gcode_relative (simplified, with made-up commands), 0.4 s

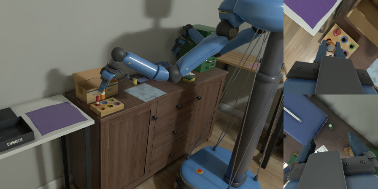R 716 -167 965, 29 32 -90, 74 -67 0, 94. L 439 754 959, 34 19 -92, 50 -86 0, 24. Base. Camera -543 1422 1511, 64 -63 -44, -67 -73 7

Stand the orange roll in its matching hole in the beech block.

T2 G91 G1 X1.1 Y-0.2 Z-15.2 A0.0 B0.0 C0.0 S0.0
